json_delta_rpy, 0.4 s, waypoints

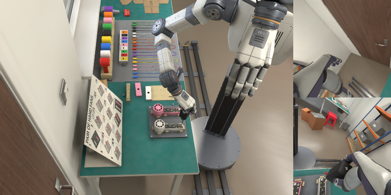R 317 -212 219, -2 2 -100, 11 99 1, 35, tips 21 20 124, 23 71 125, 6 70 124, -10 43 55, -22 41 51. L 598 -68 834, 0 0 -100, -100 0 0, 96, tips 15 12 123, 21 -106 124, 4 -106 125, -13 -107 122, -28 -104 102. Base. Camera 1110 -102 1342, -55 -23 -80, -41 91 2

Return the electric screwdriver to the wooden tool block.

{"right": {"position": {"x": -0.4, "y": 0.0, "z": 7.9}, "rotation": {"roll": 0.0, "pitch": 0.1, "yaw": 2.1}, "grip": 0.21, "thumb": {"thumb_x": -1.1, "thumb_y": 36.0, "thumb_z": -12.0}, "index": {"index_x": -1.2, "index_y": -18.0, "index_z": -5.1}, "middle": {"middle_x": -0.9, "middle_y": -14.9, "middle_z": -6.0}, "ring": {"ring_x": -0.1, "ring_y": 0.0, "ring_z": -0.2}, "little": {"little_x": 0.8, "little_y": -0.8, "little_z": 0.9}}, "left": {"position": {"x": -0.5, "y": -0.1, "z": -0.1}}, "base": {"forward": -0.1, "left": -0.1, "turn_left": 0.0}}
